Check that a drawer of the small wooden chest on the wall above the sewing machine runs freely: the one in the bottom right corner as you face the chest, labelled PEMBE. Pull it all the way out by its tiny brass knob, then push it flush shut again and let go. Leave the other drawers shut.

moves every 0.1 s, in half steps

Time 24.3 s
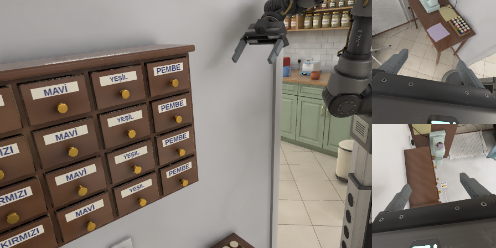C520 R548530456446566447570501429110e630478452 L688565376426566491502516599110e797541375

R500500500500500500460
R498502487509498501460e506504485
R492504467523494500460e516512465
R486508445538490502500e526518448
R479512429549488503460e522528427
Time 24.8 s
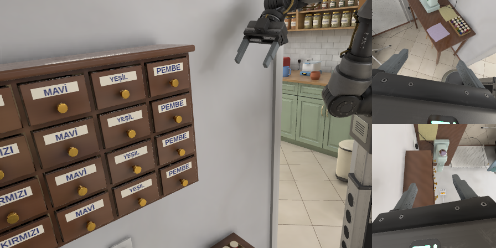C520 R545531449448575458574514434073e632481445 L688565376426566490502516599110e797541375

R475518420555486505460e509540406
R471524415557484506500
R466532415554482506500
R461540417553482505500
R458548417553480505500
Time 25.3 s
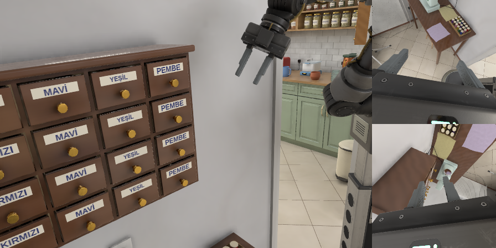C520 R538537430449585488580542457040e631494420 L689565375426566491502516599110e797540375

R457552419552480507500
R455558422549478508500
R456564425545478506500
R454570433544478505500
R451576438543476502500
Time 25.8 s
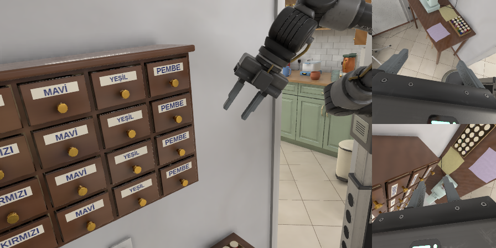C520 R526553410445582515583556495040e625515399 L689565375426566491502516599110e797540375

R448580446541476501500
R448584451538476502500
R446586459538476502500
R444588465538476499500
R444586474535476500500
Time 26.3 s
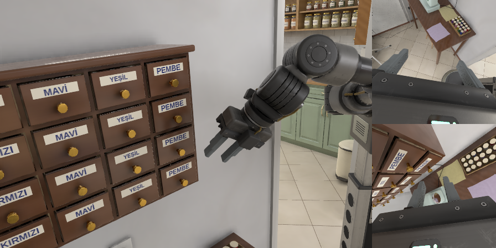C520 R511577397440573532579549535040e614538389 L689565375426566491502516599110e797540375

R445580484531478499500
R454566491524482498500
R464548498518488497500
R479526499510492499500
R493510500
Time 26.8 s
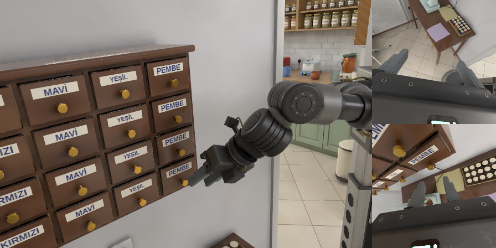C520 R501590395437568537575540552040e606552387 L688565375426566491502516599110e797540375

hold
hold
hold
R484510516
R467518529500500500494
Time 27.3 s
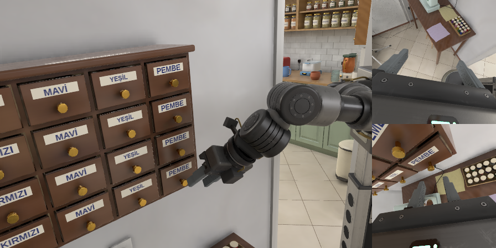C520 R500591397437568537575541552040e605553387 L689565375426566491502516599110e797540375

R459522534
R463520531500500500490
R474514524
R484508516
R492504509
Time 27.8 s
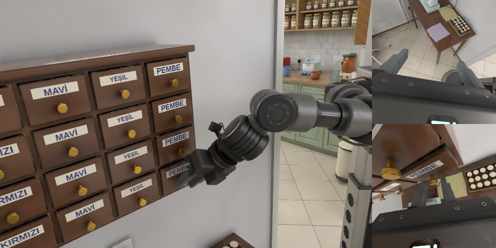C520 R492595403437568537575541552030e598557388 L688565376426566491502516599110e797540375

hold
R499500502
hold
R500500500500498500479
hold
R500500500500500500500
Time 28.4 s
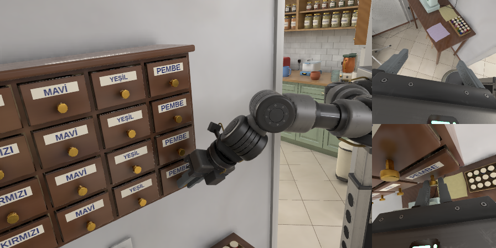C520 R492596403436568537574541553017e598557388 L688565375426566491502516599110e797540375

R502500501
hold
hold
R511500490
R522500474
R537500452
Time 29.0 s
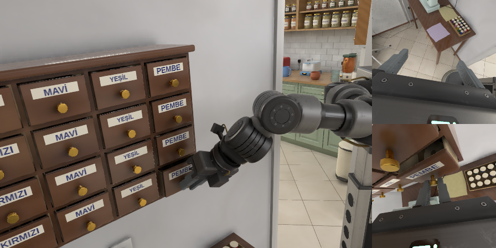C520 R494596401436568537574541553017e599557388 L688565376426566491502516599110e797540375

R548500438
R553500429
R551500433
R542500444
R533500457
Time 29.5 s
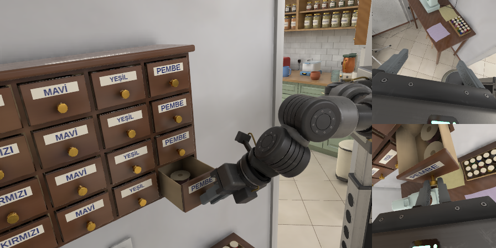C520 R506596384437568537575541552017e607555386 L688565375426566491502516599110e797540375

R523500469
R517500480
R511500486
R508500491
R506500494
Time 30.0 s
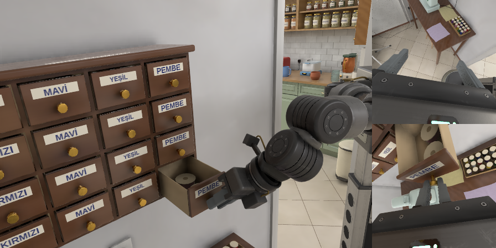C520 R509596380437568537575541552017e609554386 L688565376426566491502516599110e797540375

hold
hold
hold
R495500509
R484500523
R467500548
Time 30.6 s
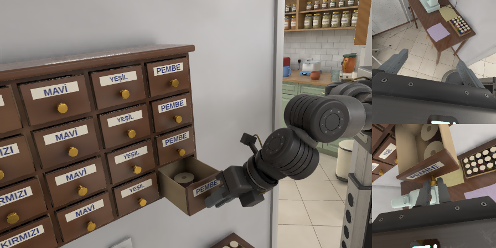C520 R507596382437568537574541553017e608554386 L689565375426566491502516599110e798541375

R454500566
R446500575
R449500570
R458500559
R468500546
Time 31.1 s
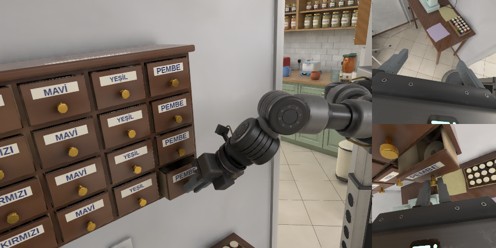C520 R496596398436568536574541554017e601557387 L688565376426566491502516599110e797540375

R478500533
R486500524
R490500517
R493500512
R495500509
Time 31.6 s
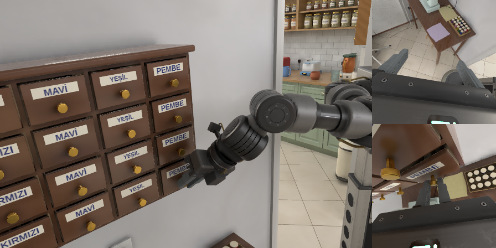C520 R492596403436568536574541554017e598558388 L688565376426566491502516599110e797541375

R496500507
R499500506
hold
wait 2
R500500504500502500540
R500500504500502500540
